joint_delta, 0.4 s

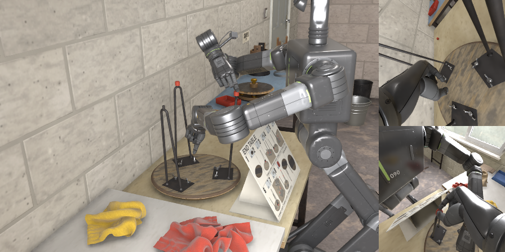R joints 70 34 -48 114 118 -95 -5, 273 -71 399, -41 -7 -91, -13 99 -2, 0, tips 15 36 122, 17 56 124, 7 45 63, -10 42 57, -22 42 51. L joints 75 19 -98 93 68 -38 -17, 441 -79 142, 27 -2 -96, 3 100 -1, 7, tips 15 -31 124, 15 -62 125, 6 -43 75, -10 -40 66, -21 -39 59. Torso joints 333. Base. Camera 381 1360 818, 5 -93 -37, -100 -4 -4

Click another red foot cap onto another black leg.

R496499497503495501500500t503515494i503484493m500500501r500500500l501499501 L500500500500500500500501t500500500i500499500m500500500r499500500l500500500 B500500500
